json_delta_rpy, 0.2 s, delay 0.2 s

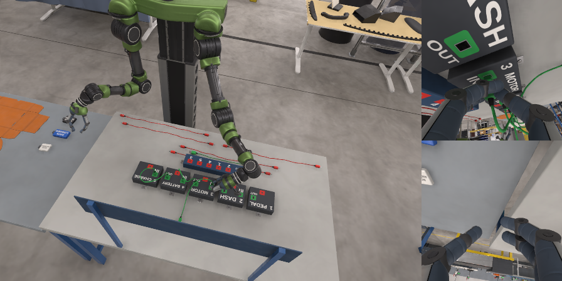R 489 -406 107, 59 0 -81, -27 94 -19, 27, tips 0 -23 146, 12 21 147, -12 21 146. L 623 413 79, -8 -60 -80, 89 -40 21, 0, tips 0 10 144, 12 7 140, -12 -14 147. Base. Camera 1242 441 1203, -63 -7 -78, -22 97 8

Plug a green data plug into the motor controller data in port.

{"left": {"position": {"x": 0.3, "y": -1.3, "z": -4.7}}}
